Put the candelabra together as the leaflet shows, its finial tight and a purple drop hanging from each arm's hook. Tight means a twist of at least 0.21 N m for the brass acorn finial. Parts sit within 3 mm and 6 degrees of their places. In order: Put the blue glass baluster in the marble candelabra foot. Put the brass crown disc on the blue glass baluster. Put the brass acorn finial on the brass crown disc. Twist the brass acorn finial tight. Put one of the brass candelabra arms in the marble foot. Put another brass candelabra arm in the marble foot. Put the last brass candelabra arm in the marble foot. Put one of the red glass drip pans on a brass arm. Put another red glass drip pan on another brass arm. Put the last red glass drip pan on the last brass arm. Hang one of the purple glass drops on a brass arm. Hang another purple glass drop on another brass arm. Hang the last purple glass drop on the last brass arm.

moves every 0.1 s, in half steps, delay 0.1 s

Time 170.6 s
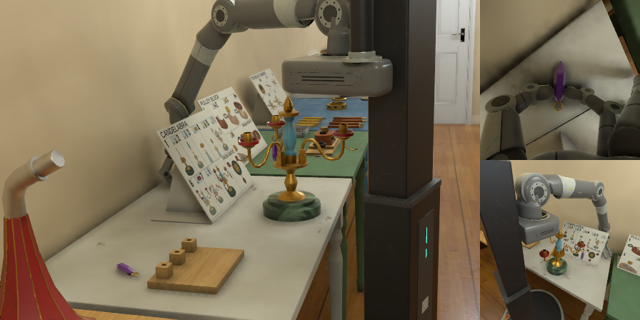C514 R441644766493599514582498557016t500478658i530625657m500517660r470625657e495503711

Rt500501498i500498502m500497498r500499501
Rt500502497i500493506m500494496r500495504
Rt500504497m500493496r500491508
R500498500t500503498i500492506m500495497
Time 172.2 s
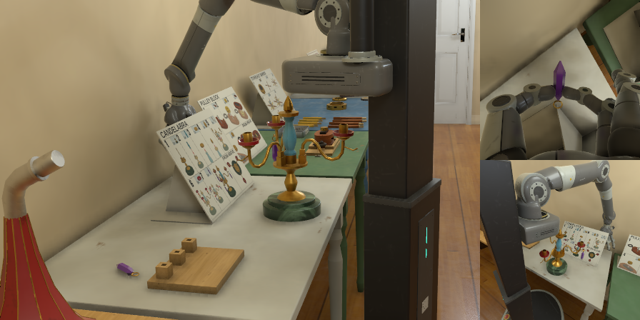C514 R443615769493599515582497557010t500480658i530598675m500514660r470601674e499477709

R500440504
R502440503i500499501r500497501
R504440503498498501500r500496502
R504438503e522458494
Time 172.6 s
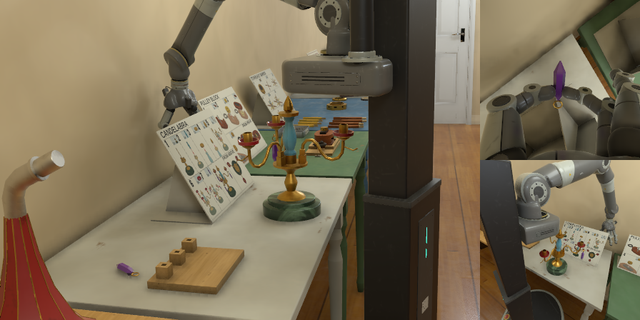C514 R443600769492598516582498557010t500480658i530596676m500514660r470598675e503465707

R504440503500500500500e520462495
R501440502
R503440501500500500500
R503440501
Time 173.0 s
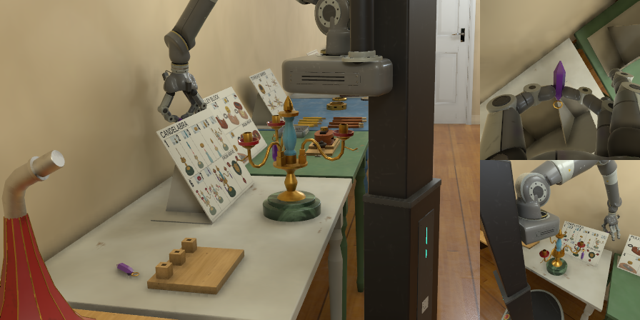C514 R444588770491598516582498557010t500480658i530595677m500514660r470595677e506459706

R504440500499500503500
R504440500
R504442500
R503450501
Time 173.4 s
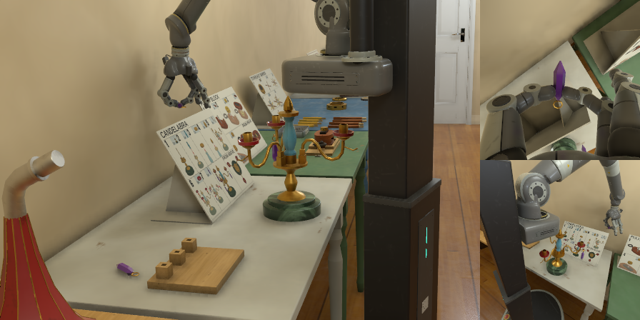C514 R445574770490598516582499558010t500480658i530595677m500514660r470595677e510450703

R503472501
R501490502500500500500
hold
hold
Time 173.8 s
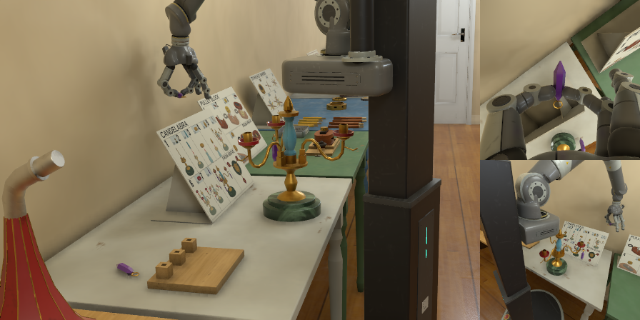C514 R445567770490598516582499558010t500480658i530595677m500514660r470595677e512447701

R507482484500498500500
R517464465500492500500
R534460435500470500500
R550472405500444500500
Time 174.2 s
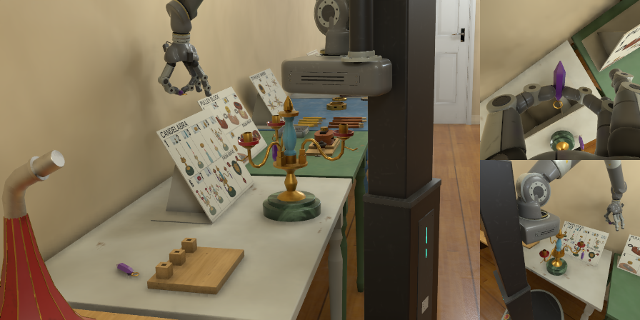C514 R447564766489598516580499560010t500480658i530595677m500514660r470595677e515442698

R557484390500428500500e581434477
R558492382499422498500
R553498378497418499500
R549504376497418499500
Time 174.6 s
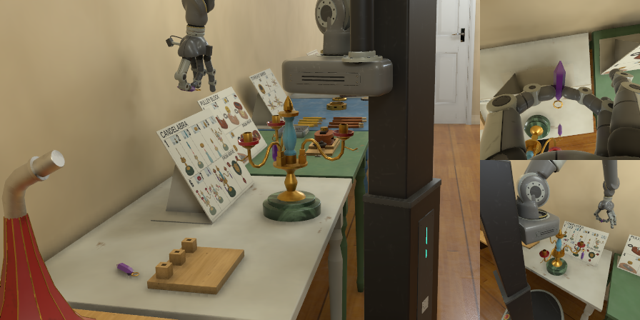C514 R460559740482598508534498594010t500480658i530595677m500514660r470595677e534425691

R548510377497418499500
R545514376496420497500
R540516376499420494500
R533520376504424486500e502492483
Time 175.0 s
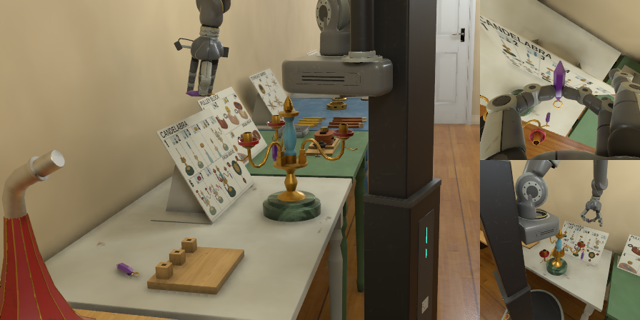C514 R470562712482598497472498596010t500480658i530595677m500514660r470595677e543420686

R527522381510442474500e472498475
R523522390520460466500e447504468
R517524396525476463500e430514473
R513524401528492464500e413528485
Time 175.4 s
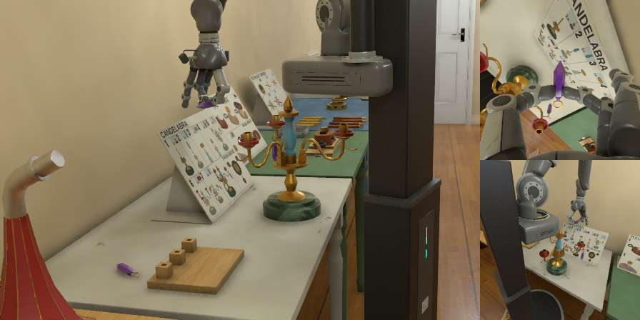C514 R477566686503600504436499577010t500481658i530595677m500514660r470595677e533420680

R510526405530500464500e399544493
R507528411530500467500e390560496
R506530416526500469500e386572493
R505530419524500470500e387576470
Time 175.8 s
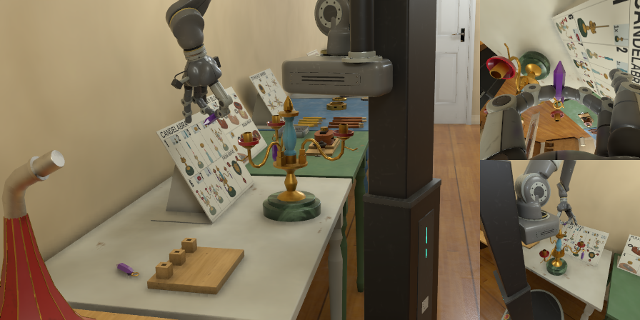C514 R480572666528593525434499575010t500481658i530595677m500514660r470595677e511432678

R503534420526500469500e385582443
R502538418527500471500
R500542419526500469500
R501548424528500468500
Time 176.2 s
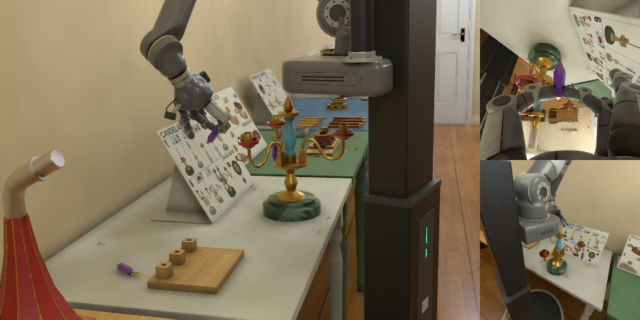C514 R481580649548577542435499576010t500481658i530595677m500514660r470595677e487451663

R500556427530498467500
R503562432530498467500
R511566455524500473500e458620413
R523564484516500479500e474600450
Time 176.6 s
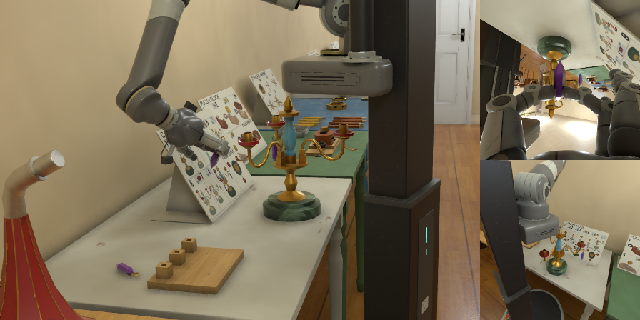C514 R481590635563555555434499576010t500481658i530595677m500514660r470595677e474472643

R533550514508500491500e488556486
R534532527e494522515
R523516521498500501500
R510506510
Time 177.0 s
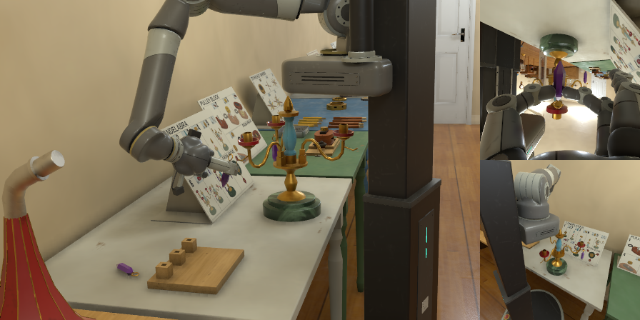C514 R488601636568544559435499576010t500481658i530595677m500514660r470595677e471487639

hold
R500500500
hold
hold
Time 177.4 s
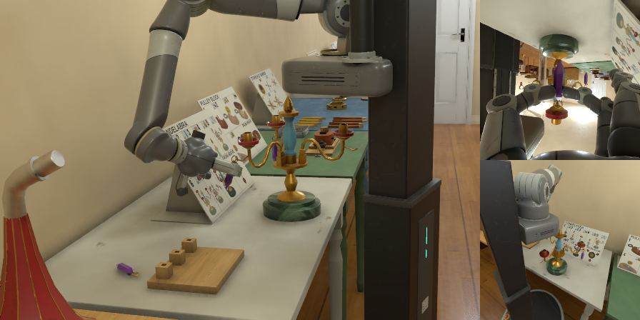C514 R488602637568544559435500576010t500481658i530595677m500514660r470595677e471487639

R509502504502498499500
R517506509502496499500
R519508513502494499500
R516506512
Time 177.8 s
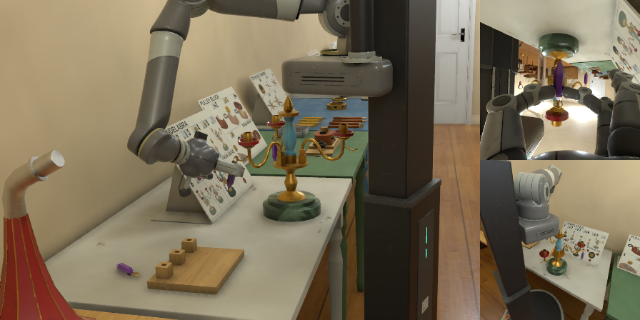C514 R491603638567544560433499574010t500481658i530595677m500514660r470595677e471488639

R515506510
R512508509
R507508508
R503508505
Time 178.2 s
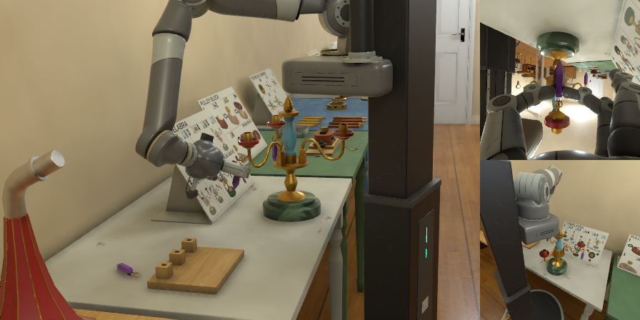C514 R493604640566543561432499573010t500481658i530595677m500514660r470595677e470488640

hold
hold
hold
Rt500502499m500496498
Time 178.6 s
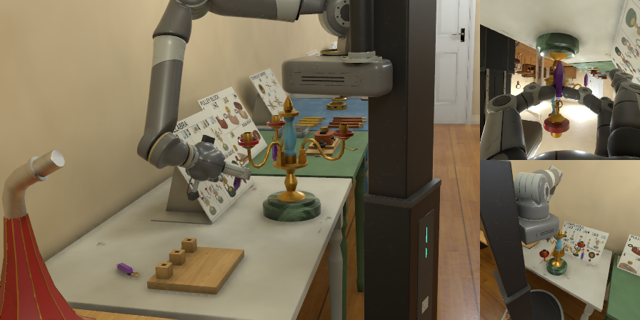C514 R494605641566543561432499574010t500481658i530595677m500514660r470595677e470489640

R499498498t500500499m500499500
Rt500498500m500502500
R499498498t500497500m500503500
Rt500496500m500504500
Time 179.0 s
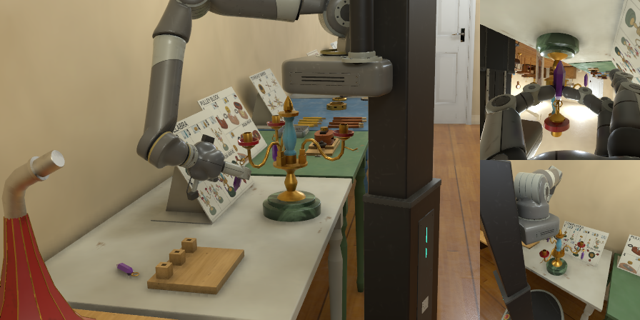C514 R494605641566543561432499574013t500479658i530595677m500515660r470595677e470489640

Rt500492500i500508496m500509500r500509496
R500500500i500517491m500510500r500517491
Ri500521487r500517490
Ri500519487r500514491
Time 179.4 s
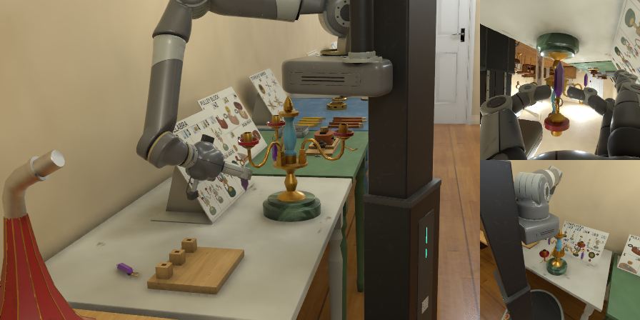C514 R493605641566543561432499573029t500472657i530611668m500525660r470608670e470489640

R495498496i500511491r500512491
R477486479i500509492r500511491
R455472457498494501500t500500501i500507493r500508493
R434462432491480508500i500503497r500506495e511468455
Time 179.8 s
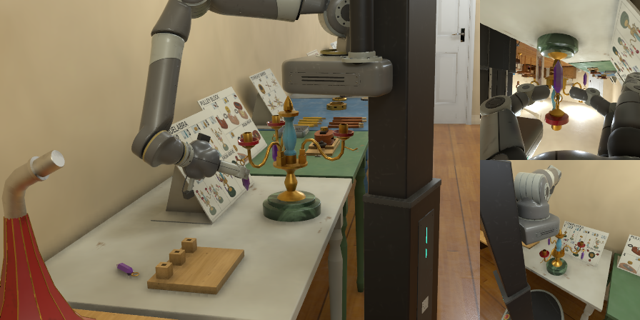C514 R488602636565544562431499572032t500471657i530618663m500526660r470621660e471487636

R420460414481466515500
R415466406471452521500
R415480403464442522500i500504497
R416496405459436521500e520452479
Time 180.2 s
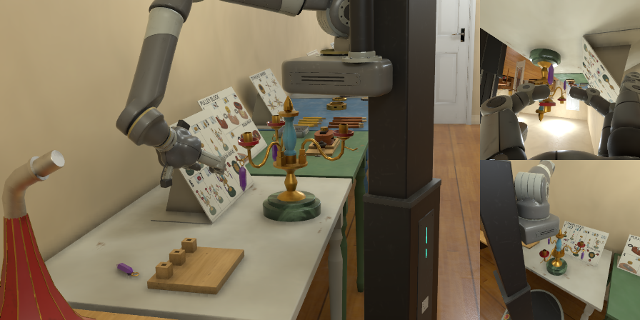C514 R469595616534565568411500545032t500471658i530616664m500526660r470625657e476475624

R416512408456436516500e511468503
R417530414453438510500i500505496e501486518
R417546418452438504500i500505495e493502532
R424558426451436498500i500504496e483522544
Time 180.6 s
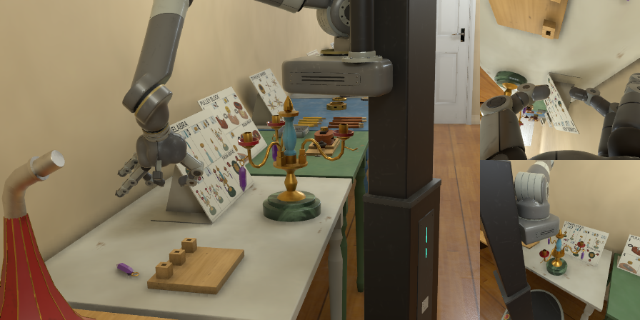C514 R451600598502585553400501504032t500471658i530621660m500526660r470625657e477472625

R426570434452436493500e476542559
R427578445452438488500e472564569
R431584454454440484500e472586573
R436588465461448483500
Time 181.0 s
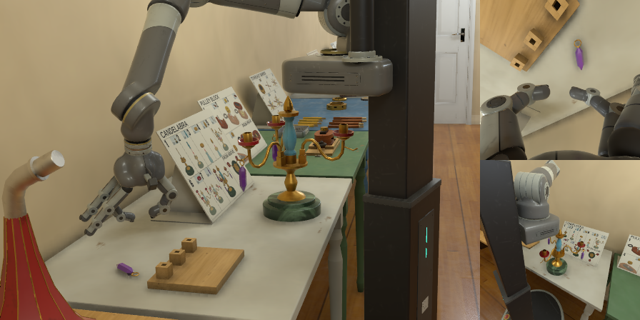C514 R433618581493599516413502451032t500471658i530625657m500526660r470625657e471486638

R448586477470458483500
R466576489481474490500
R485562497
R498536501
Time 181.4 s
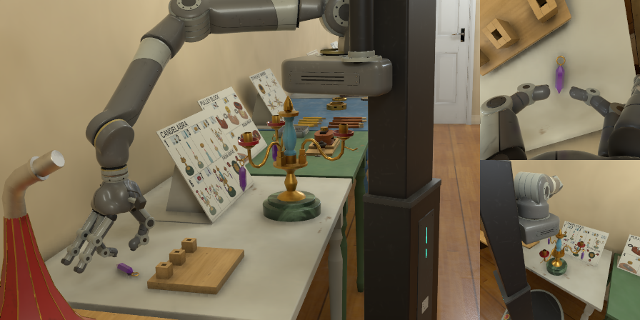C514 R425633578500600501425501434032t500471658i530625657m500526660r470625657e469502642

R503512501498500501500
hold
hold
R500520500
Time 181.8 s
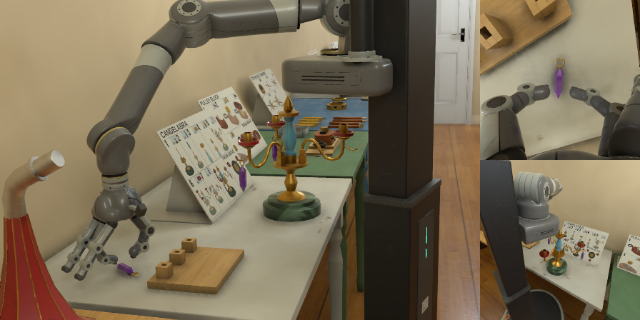C514 R425636578500600500425500434032t500471658i530625657m500526660r470625657e469506641

R502540499
R504538500e502534499
R503522501498500501500t500504500m500496500e500522504
R501510502t500505500m500495500
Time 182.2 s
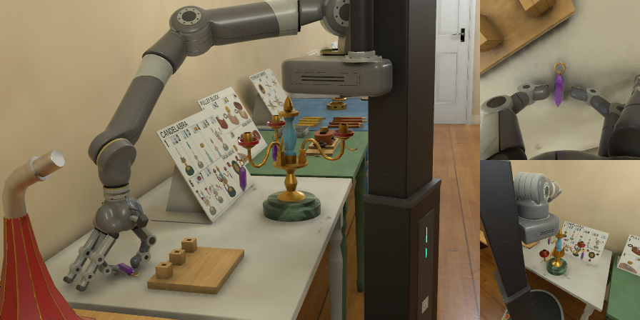C514 R425643577500600500425500434032t500471658i530625657m500526660r470625657e469511640

R500504500m500495500
Rt500504500m500495500
Rm500495500
Rt500503500m500495500
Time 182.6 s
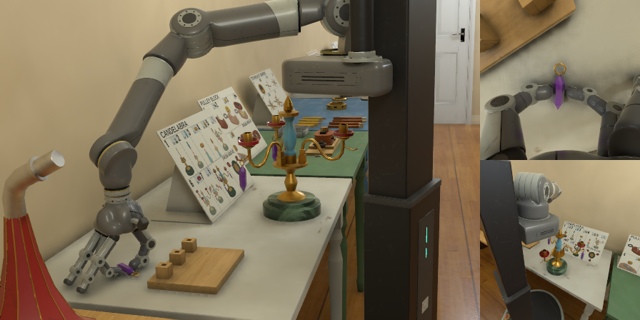C514 R425644577500600500425500434021t500476658i530625657m500520660r470625657e469512641

Rt500503499m500495500
Rt500504499m500495500
Rt500500499m500499499
Rt500502498i500496503m500496497r500498502
Rt500503498i500493506m500494496r500493506
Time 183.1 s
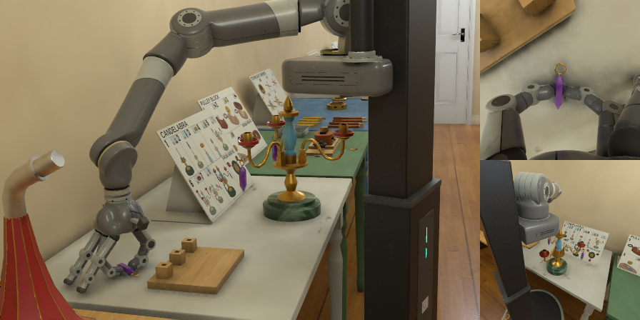C514 R425644577500600500425500434015t500478658i530625657m500516661r470625657e469512641

Ri500493506m500493496r500491508
R500498500t500505498i500492506m500493497r500491507
R500490500i500492506r500492506
R501482502t500504498i500492506m500495498r500492506
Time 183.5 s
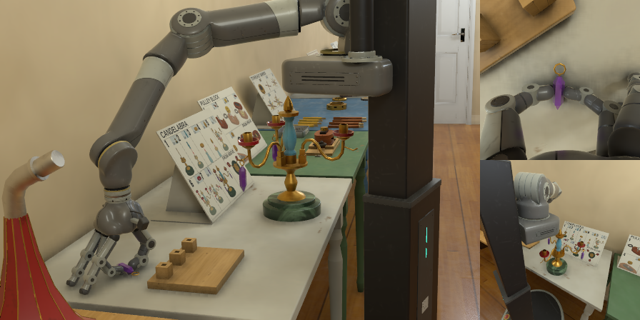C514 R425643577500600500425499434014t500478658i530616664m500515659r470616665e469511641

R501472502t500503499i500492505m500496499r500498501
R500464500i500492505r500503497
R500474500
Rt500504498i500499501m500495498r500507495
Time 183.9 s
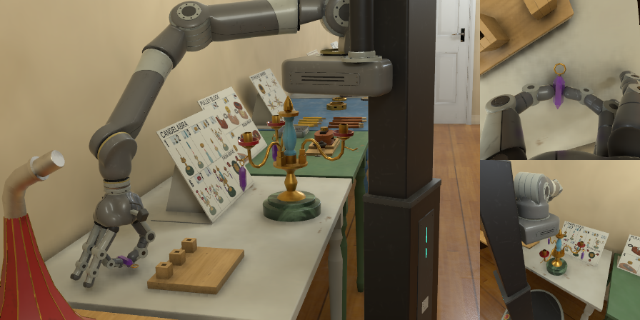C514 R425637577499600499425499434014t500478658i530607670m500516660r470607671e469506642

hold
hold
hold
Ri500501499e499488487
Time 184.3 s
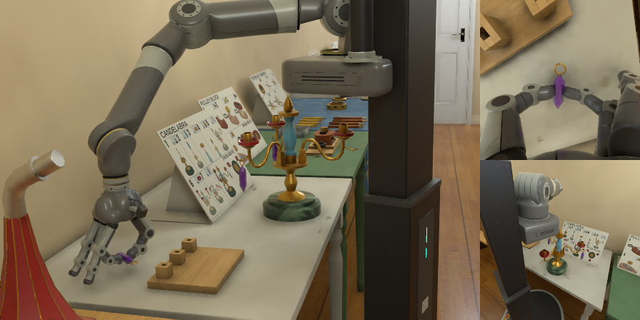C514 R425637577500600500425500434014t500479658i530607670m500516660r470611668e469507642

hold
hold
hold
Re508444433
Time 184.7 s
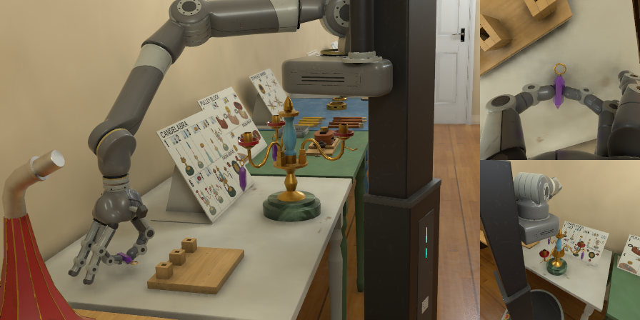C514 R425637577500600500425500434014t500479658i530607669m500516660r470611668e469505640

Re511436418
Re512454436
Re509476458
Re508482466
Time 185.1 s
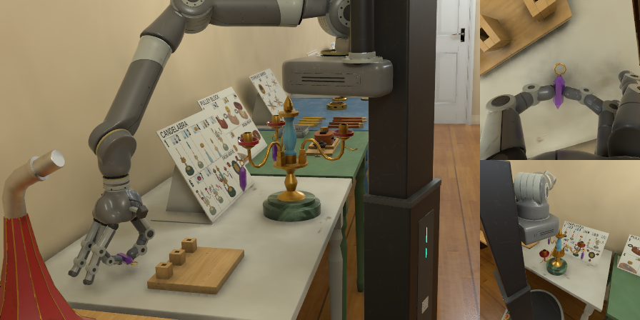C514 R426637577500600500425500434014t500479658i530608669m500516660r470611668e471495626

Re509484467
Re511486462
Re511488462
Re513486463
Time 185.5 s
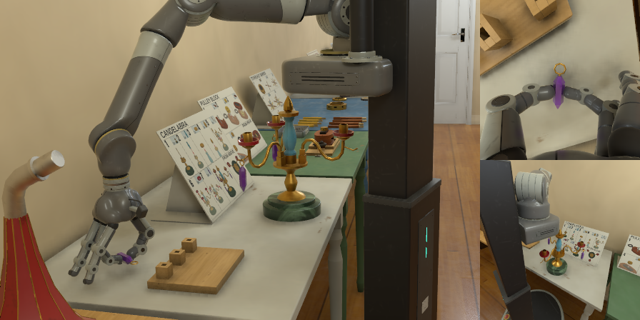C514 R425637577500600500425500434014t500479658i530608669m500516660r470611668e473492619

Re512492464
Re510492474
hold
hold
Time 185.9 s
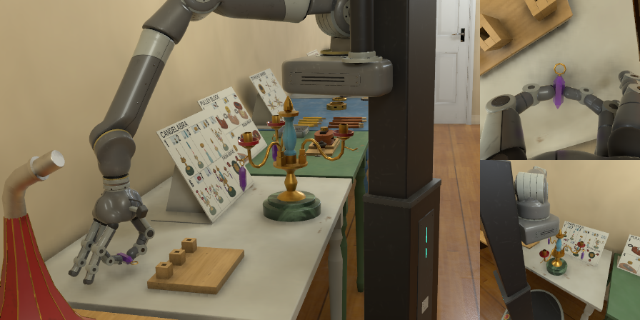C514 R425637577500600500425499434014t500479658i530608669m500516660r470611668e475490613

hold
hold
R499464498
R496424497
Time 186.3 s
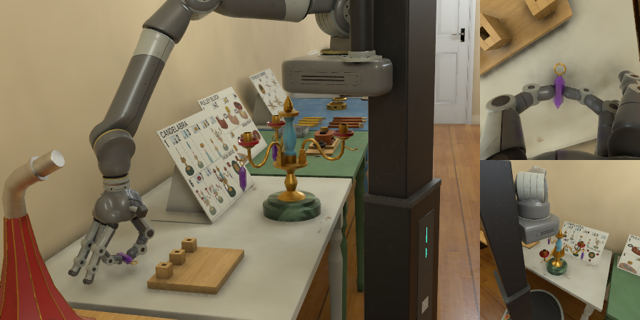C514 R425637577500600500425500434014t500479658i530608669m500516660r470611668e475490613

R496390497
R503376501
R504390503
R505420504
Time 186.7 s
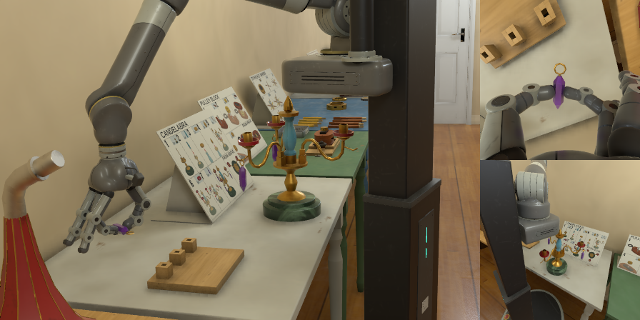C514 R425615577499600499425499434014t500479658i530608669m500516660r470611668e479472616

R502458503
hold
hold
hold
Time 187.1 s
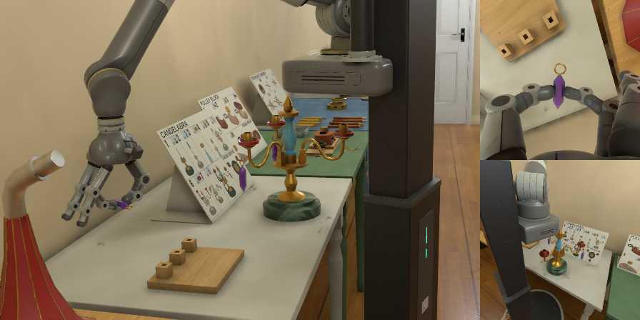C514 R426604578499600499425499434014t500479658i530608669m500516660r470611668e482464618

hold
B495500495
B487500486
B477500477
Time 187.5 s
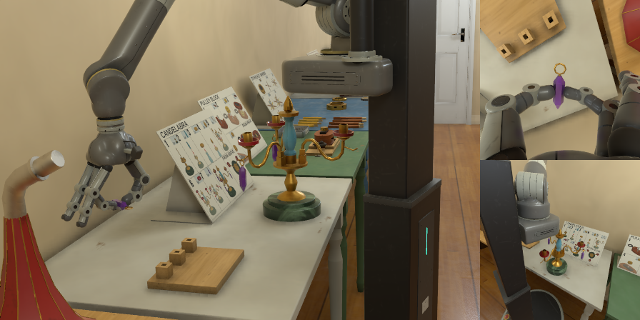C514 R426605578500600500424500434014t500479658i530608669m500516660r470611668e484464618

R503498501 B467501468
Rt500503499m500494497r500504497 B459502459
R501498502500502500500 B452502452
B446503447
